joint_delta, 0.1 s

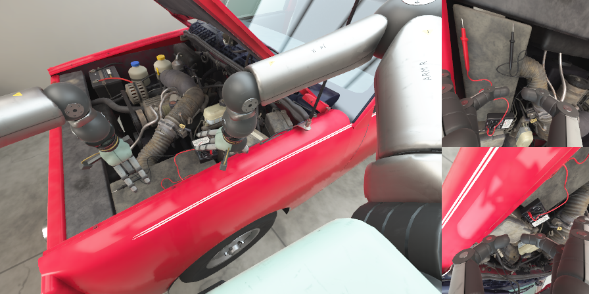R joints 119 44 -120 133 -73 -18 121, 498 -237 1169, 43 -10 -90, 55 82 17, 16, tips 0 -18 129, 23 99 132, 0 16 131, -23 103 129. L joints 97 25 -102 92 -72 -6 -10, 616 85 1129, 26 -5 -97, 94 23 24, 18, tips 0 19 129, 23 -103 129, 0 -17 131, -23 -103 129. Torso joints 922. Base. Head -25 48. Camera 128 -44 1647, 60 -28 -75, -42 -91 0

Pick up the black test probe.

R500503499500501499497501t500500500i500503497m500500500r500500500 L500497500498500500501499t500500500i500500500m500500500r500500500 B500501500
